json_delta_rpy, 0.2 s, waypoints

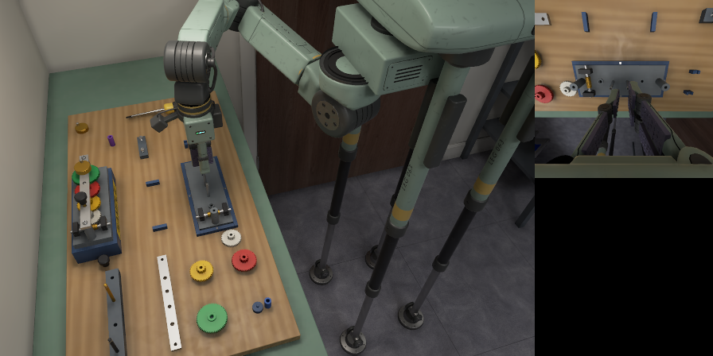R 546 0 116, 0 0 -100, -5 -100 0, 14. Base. Camera 634 658 791, -22 -63 -74, -95 33 1

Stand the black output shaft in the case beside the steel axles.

{"arm": {"position": {"x": 24.1, "y": 31.8, "z": 5.7}, "rotation": {"roll": 0.0, "pitch": 0.1, "yaw": 0.0}, "grip": 0.15}, "base": {"forward": -0.1, "left": 0.0, "turn_left": 0.0}}
